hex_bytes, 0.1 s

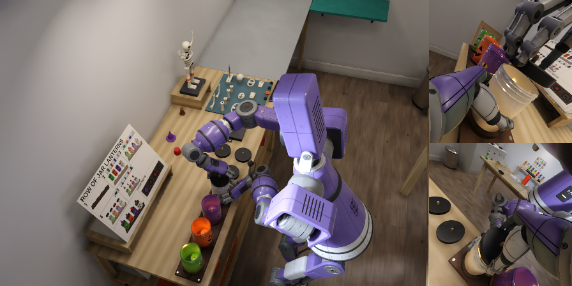R -53 1384 955, 2 100 0, 100 -2 -5, 82, tips 14 -3 125, 21 93 125, 4 94 125, -12 89 122. L -62 1490 956, -87 38 32, 34 -1 94, 74, tips 15 -2 125, 21 -90 126, 4 -92 125, -13 -92 121. Base. Camera 1552, -4 77 64, 100 6 0

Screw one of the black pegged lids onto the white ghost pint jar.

8027FA80E7FA7F479B4D880080080080080080080080080080080080080080080080080080065B8017E87F57FB81A7FC8008117FB800800800800800800
